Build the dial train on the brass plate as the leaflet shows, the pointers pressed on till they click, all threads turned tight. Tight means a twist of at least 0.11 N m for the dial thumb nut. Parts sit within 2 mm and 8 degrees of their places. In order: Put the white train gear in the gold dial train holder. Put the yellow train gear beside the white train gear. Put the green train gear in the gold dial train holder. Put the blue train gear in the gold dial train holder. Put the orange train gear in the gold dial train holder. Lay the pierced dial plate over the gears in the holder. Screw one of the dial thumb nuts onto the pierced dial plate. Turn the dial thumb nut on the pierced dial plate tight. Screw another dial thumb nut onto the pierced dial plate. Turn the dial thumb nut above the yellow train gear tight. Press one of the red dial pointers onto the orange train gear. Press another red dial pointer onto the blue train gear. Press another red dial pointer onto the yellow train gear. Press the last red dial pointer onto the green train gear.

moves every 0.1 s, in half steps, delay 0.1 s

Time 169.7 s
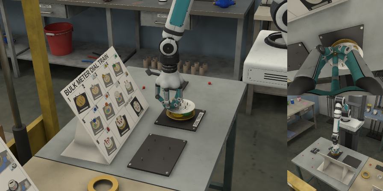C528 R522697595500600500600500501014t500485647i515495646m509512646r492512646l487495646e561541589

R502496502500454500500i500499500
R502496502500416500500t500499500m500501500r500501500
R502498502500400500500t500499500i501499500r500501500l499500500
R502498502498396500500t500497500i503499499m502502500r499503499l497499499
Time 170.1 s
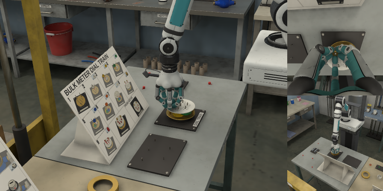C528 R522697595500600501591499542017t500484646i516494647m510513646r491513647l485495647e561540589

R502498502498396500500t500497500m503503499l496499499
R502498502500396500500l497499500
R504498499500396500500m501501500r499501500
R504498499500394500500t500499500i501500501r499501501
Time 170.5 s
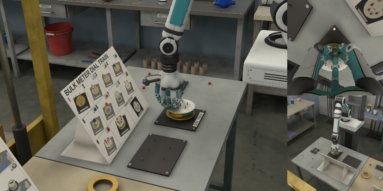C528 R522697595500600500525500597023t500481646i518493646m512516646r490516646l482494646e561540589

R502498502500394500500m500500501r499501501l499500500
R502498502500396500500
R502498502498396500500r499500500
R502498502498396500500
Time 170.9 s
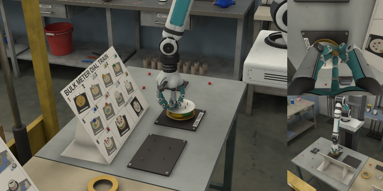C528 R522697595500600500458500591024t500480646i519493647m512516646r489516647l481494646e561540589

R502498502500396500500
R502498500500396500500
R502498500500396500500
R502500502500394500500
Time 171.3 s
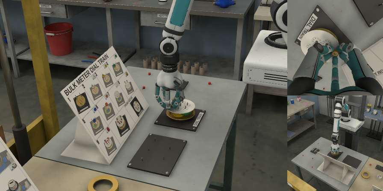C528 R522697595500600500406500535024t500480646i519493647m512516647r488516647l481494646e561540589

R504500501500394500500
R502498500500396500500
R502498500500396500500
R502498502500396500500
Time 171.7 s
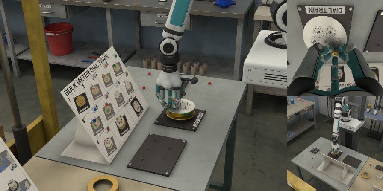C528 R522697595500600500409500458024t500480646i519493647m512516647r488516647l481494646e561540589

R502498502500396500500
R502498502500396500500
R502498500500396500500
R504498499500394500500
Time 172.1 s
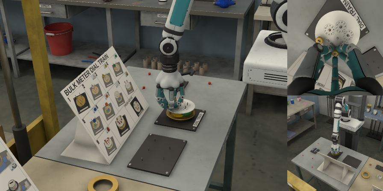C528 R522697595500600500465500406024t500480646i519493647m512516647r488516647l481494646e561540589

R504498501500394500500
R502498502500396500500
R502498502500396500500
R502498502500396500500
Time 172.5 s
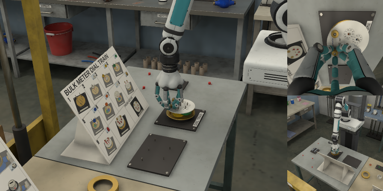C528 R522697595500600500551500414024t500480646i519493647m512516647r488516647l481494646e561540589

R502498502500396500500
R502498500498422500500
R502498500498464500500
hold
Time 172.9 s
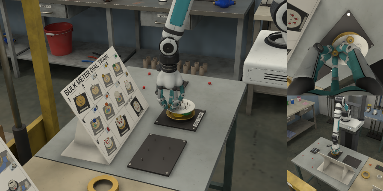C528 R522697595500600500588500453024t500480646i519493647m512516647r488516647l481494646e561540589

hold
R504500501500502500500t500502500i498501500m499499500r501499500l501500500
R504500501500512500500t500505500i495502500m496496500r503496500l505501500
R502500502500548500500m497496500l508502500
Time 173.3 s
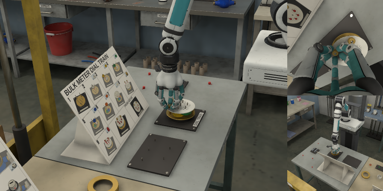C528 R522697595501600500587499450021t500482647i518494647m511515647r489515647l482494646e561540589

R502498502500584502500t500505500i494502499m497496500r503496500l504501500
R502498500500602502500t500501500i494502500m497496500r503496500l505502500
R504500499500604500500i498501499m499499499r501499499l502501499
R502500500500604500500t500504497i494503496m496495496r503495496l507502496
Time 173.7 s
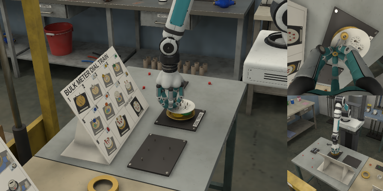C528 R522697595500600500543500410015t500484647i514494648m509512648r491513648l485495647e561540589

R502502500500606500500t500508495i491506493m493492493r506491493l511503493
R502502502500606500500t500510495i488506492m492491493r507489493l513503492
R502500502500606500500t500509496i489506493m492492494r506490494l513502493
R502500500500606500500
